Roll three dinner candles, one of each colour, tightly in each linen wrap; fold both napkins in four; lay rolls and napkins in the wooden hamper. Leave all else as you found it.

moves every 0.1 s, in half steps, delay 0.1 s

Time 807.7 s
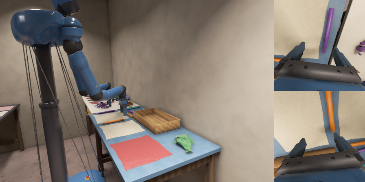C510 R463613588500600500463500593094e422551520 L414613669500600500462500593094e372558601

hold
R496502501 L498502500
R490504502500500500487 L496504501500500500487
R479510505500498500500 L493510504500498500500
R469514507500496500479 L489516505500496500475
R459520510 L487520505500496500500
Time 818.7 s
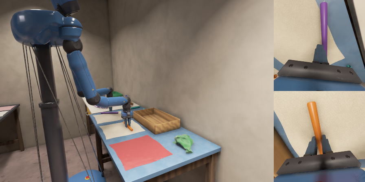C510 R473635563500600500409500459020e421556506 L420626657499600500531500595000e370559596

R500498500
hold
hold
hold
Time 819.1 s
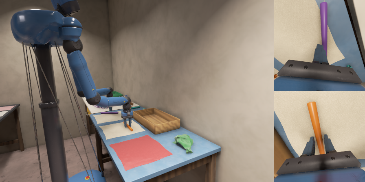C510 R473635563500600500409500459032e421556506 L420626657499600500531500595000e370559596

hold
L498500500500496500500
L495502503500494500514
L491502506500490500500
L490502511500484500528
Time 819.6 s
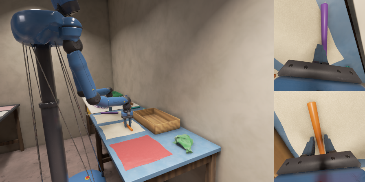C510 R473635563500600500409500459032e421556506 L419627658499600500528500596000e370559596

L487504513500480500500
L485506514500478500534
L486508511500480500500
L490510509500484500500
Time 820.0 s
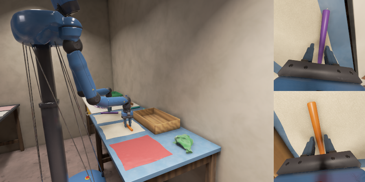C510 R473634563500600500409500459032e421556506 L416628661500600500513500599042e370559596

L491514506500488500500
L495516505500492500500
L499514502
L500510500
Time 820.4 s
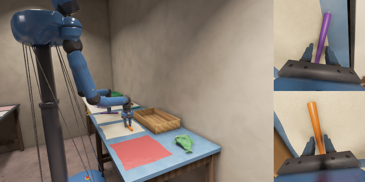C510 R473634563500600500409500459032e421556506 L415631662500600500505500600042e370559597

hold
hold
hold
L500502500
L500506500
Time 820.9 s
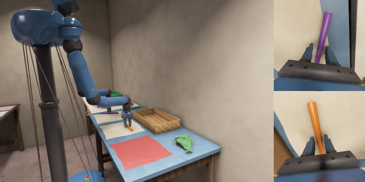C510 R473634563500600500409500459032e421556506 L415632662500600500505500600042e370559598

L500508502501500498500
L500510502
L500510498
L500506500500502500500
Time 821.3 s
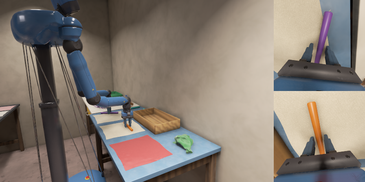C510 R473635563500600500409500459032e421556506 L415634662500600500505500600042e370559598

hold
L500500500
hold
hold
L500500500500500500496
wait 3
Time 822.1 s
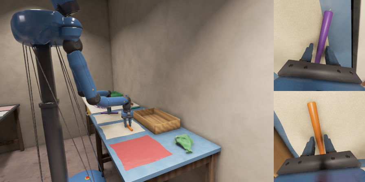C510 R473634563500600500409500459032e421556506 L415635662500600500506500600042e370559598

hold
L498500500500500500496
hold
L500498500500500500496
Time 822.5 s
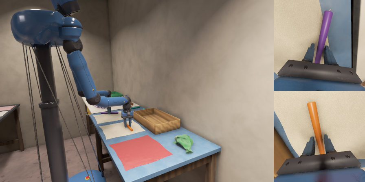C510 R473635563500600500409500459032e421556506 L415635662500600500506500600034e370559598

hold
L500500500500500500496
hold
L500500500500500500496
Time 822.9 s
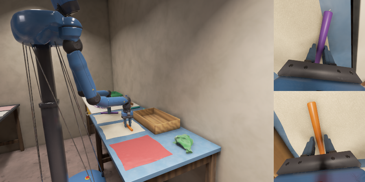C510 R473635563500600500409500459032e421556506 L415635662500600500506500600026e370559598

hold
L500498498500500500496
hold
L500500500500500500496
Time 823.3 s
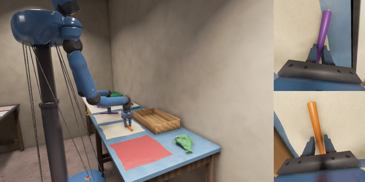C510 R473635563500600500409500459032e421556506 L415635662500600500506500600021e370559598

hold
hold
hold
R500492500 L500494500
R500484500 L500490500
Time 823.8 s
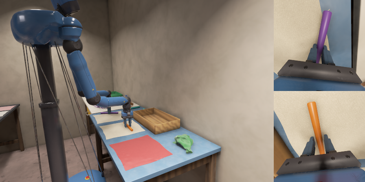C510 R473634563500600500409500459032e421556506 L415635662500600500506500600020e370559598

R500472498 L500486498
R501460494500502500500 L501482496500504500500
R505456486500510500500 L506480492498510500500
R510460479500516500500 L512484489498516500500
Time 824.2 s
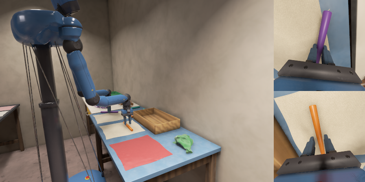C510 R473627562500600500408500460032e420557505 L415632662500600500508500600020e370559597

R514466472500522500500 L517490484500524500500
R516474463500526500500 L520496479500530500500
R516478461500530500500 L519500477500532500500
R516478461498530500500 L519500477500532500500
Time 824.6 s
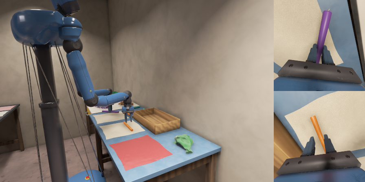C510 R476620556500600501403500477032e418557501 L419630658500600500528500596020e370559596

R517478459498530500500 L521500477500532500500
R517478459500530500500 L522500479500532500500
R518478461500530500500 L522500479500534498500
R518478461500530500500 L522500479500534498500
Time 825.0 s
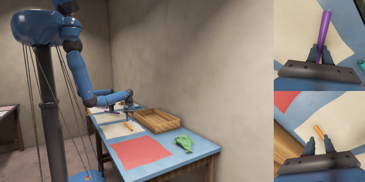C510 R480615547500600500400500501032e417558498 L424630653500600500550500586020e370559595

R515478459498530500500 L521498477500532500500
R515478459498530500500 L521498477500532500500
R517478459500530500500 L522500479500532500500
R518478461500530498500 L522500479500532500500
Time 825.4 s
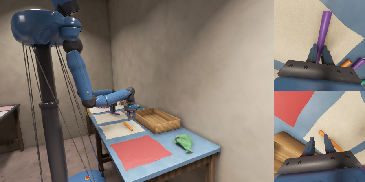C510 R483611539500600500402500521032e417558496 L428630649500600500568500573020e371559594

R518478461500530500500 L520498479500532500500
R518478461500530500500 L520500479500532500500
R518478463498530500500 L518502481500530498500
R518480463498532500500 L515506484500524498500
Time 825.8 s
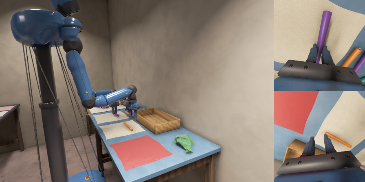C510 R488606529500600500411500546032e417559494 L433630643500600500586500551020e372559594

R521482466500532500500 L509510488500516500500
R520486471500530500500 L506512492500510500500
R519488475500528500500 L503514497
R516492480500526500500 L502514500
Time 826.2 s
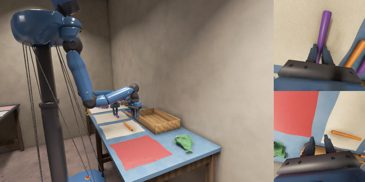C510 R492602522500600500424500565032e419558493 L435633641500600500591500541020e372559594

R511494487498518500500 L500510500
R506496490498510500500
R503498495 L498502500
hold
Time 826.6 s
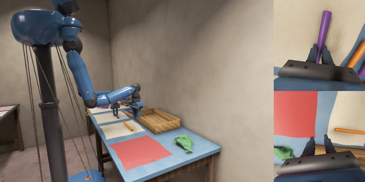C510 R494601519500600500433500574032e421558493 L435635641500600500591500541020e373559594

hold
hold
L500500500500500502512
hold
hold
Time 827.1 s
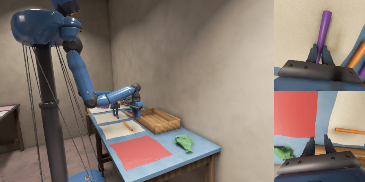C510 R494601519500600500433500574032e421558493 L435635641500600500591500541020e373559594

hold
hold
L500498500
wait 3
L500492498
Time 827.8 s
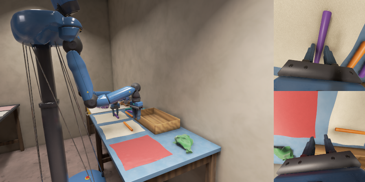C510 R494601519500600500433500574032e421558493 L435635641500600500591500541032e373559594

L500484498
L501472496
L502460491500500500504
L504450483
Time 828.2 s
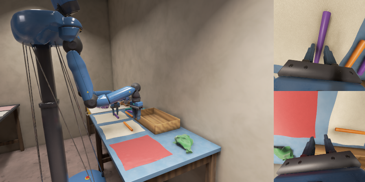C510 R494601519500600500433500574032e421558493 L435631641500600500591500541032e372559594

L505446476500498498508
L507450476
L505460476
L504472483
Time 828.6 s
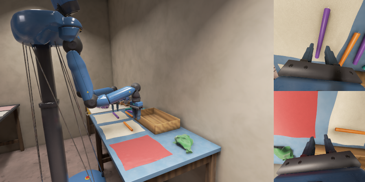C510 R494601519500600500433500574032e421558493 L436620636501600500591499542040e370560591

L504482491498498500500
hold
L500498498
hold
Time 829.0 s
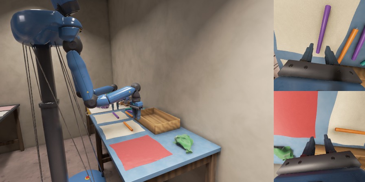C510 R494601519500600500433500574032e421558493 L437616634501600500590500543040e369560591

hold
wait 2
B501500500
B503500500
B504500500
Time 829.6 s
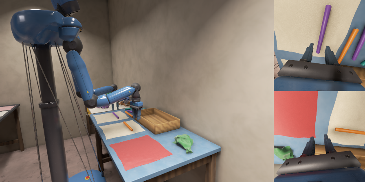C510 R495601519500600500433500574032e421558493 L437616634501600500590500543040e369560591

B504500500
B505500500
B506500500
B507500500
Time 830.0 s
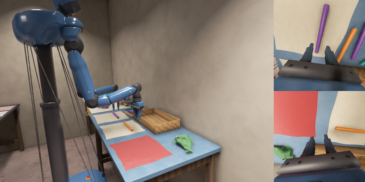C510 R496601520500600500433500574032e423558494 L439616634501600500590500543040e371560592

B507500500
B508500500
B509500500
B509500500
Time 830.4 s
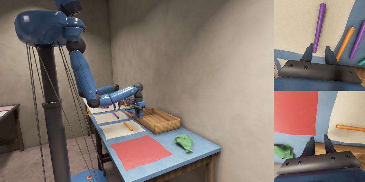C510 R499601521500600500433500574032e426558495 L442616636501600500590500543040e374560593

B509500500
B510500500
B511500500
B511500500
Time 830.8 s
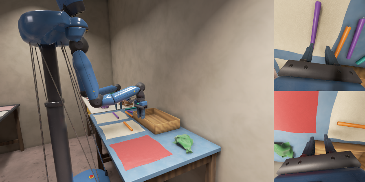C510 R503601523500600500433500574032e430558496 L446616637501600500590500543040e378560594

B511500500
B510500500
B510500500
B510500500
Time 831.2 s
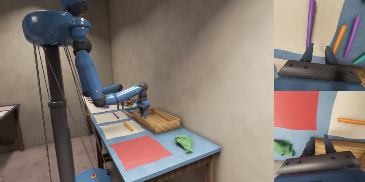C510 R508601525500600500433500574032e434558498 L450616639500600500590500543040e383560596

B510500500
B510500500
B510500500
B509500500
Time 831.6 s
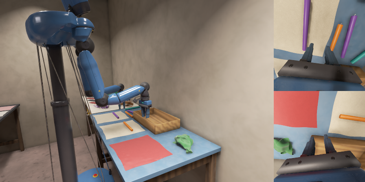C510 R512601526500600500433500574032e438558500 L454616641501600500590500543040e387560598

B508500500
B508500500
B507500500
B506500500
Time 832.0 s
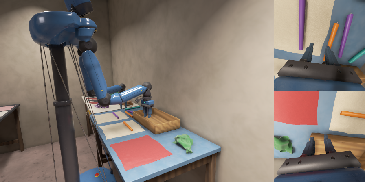C510 R515601528500600500433500574032e442558501 L458616642500600500590500543040e390560599

B505500500
B504500500
B504500500
hold
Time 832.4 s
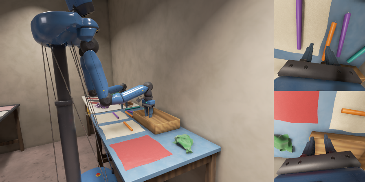C510 R517601529500600500433500574032e444558502 L460616643500600500590500543040e392560600

B502500500
hold
hold
hold
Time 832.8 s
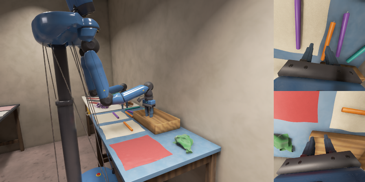C510 R518601529500600500433500574032e445558503 L461616643501600500590500543040e393560600

hold
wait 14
L504504501
L508510500
L516518500
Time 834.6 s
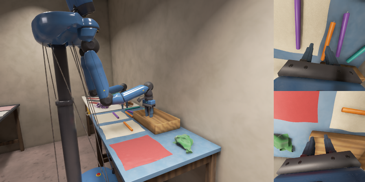C510 R518601529500600500433500574032e445558503 L461616643501600500590500543040e393560601

L523526503500500500497
L527532502500500500497
L531536503
L527540502
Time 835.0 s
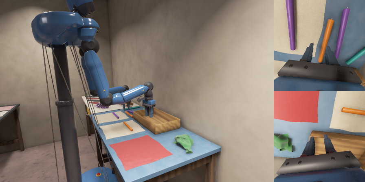C510 R518601529500600500433500574032e445558503 L466622644500600499590500543040e397559603

L521542501502500500497
L513540501
L506536501
L502526500500500500500
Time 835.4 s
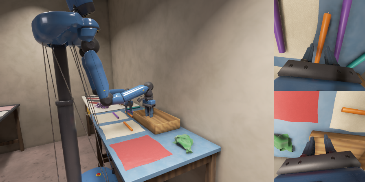C510 R518601529500600500433500574032e445558503 L471631644500600500590500543037e402558605

L500516500
hold
hold
hold
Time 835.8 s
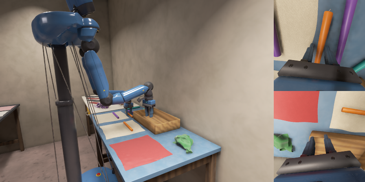C510 R518601529500600500433500574032e445558503 L471635644500600500590500543037e403558606

L500500498500500500496
hold
L500500500
hold
L500498500500500500496
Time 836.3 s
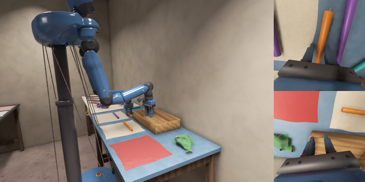C510 R518601529500600500433500574032e445558503 L471636644500600500590500543035e403558606

L500498500500500500496
L500500500500500500496
L500500500500500500496
L500500500500500500496
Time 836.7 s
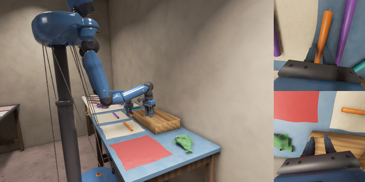C510 R518601529500600500433500574032e445558503 L471635644500600500590500543027e403558606

L500498500500500500496
L500498500500500500496
L498500500500500500496
hold
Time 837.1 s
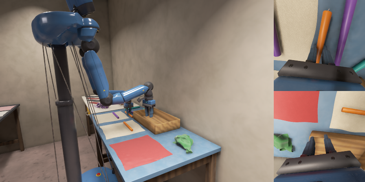C510 R518601529500600500433500574032e445558503 L471635644500600500590500543021e403558606

L500500500500500500496
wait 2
L500492500
L498484499
L493472497
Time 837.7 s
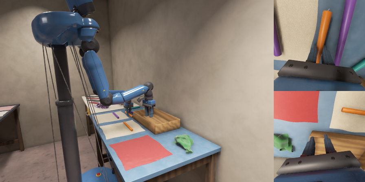C510 R518601529500600500433500574032e445558503 L471634644500600500590500543020e403558606

L489462498
L479462497
L468470493
L455482492
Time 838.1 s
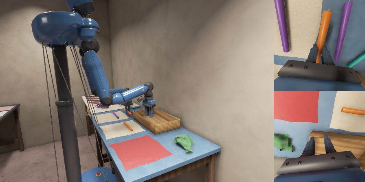C510 R518601529500600500433500574032e445558503 L467627643500600500590500543020e400559604

L445492492500502500500
L439498492
L436500490
L436500490
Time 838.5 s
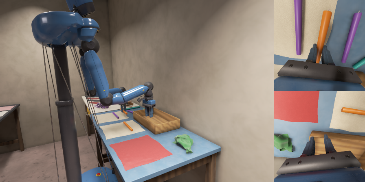C510 R518601529500600500433500574032e445558503 L455625642500600500591500542020e390560598

L436500490
L438500490
L439500492
L439500492500502500500
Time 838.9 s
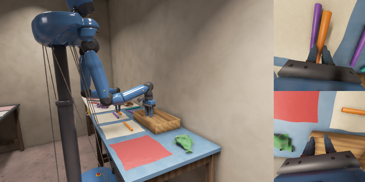C510 R518601529500600500433500574032e445558503 L443625640500600500591500542020e380560591

L440504491
L451514493
L464524494
L477532497
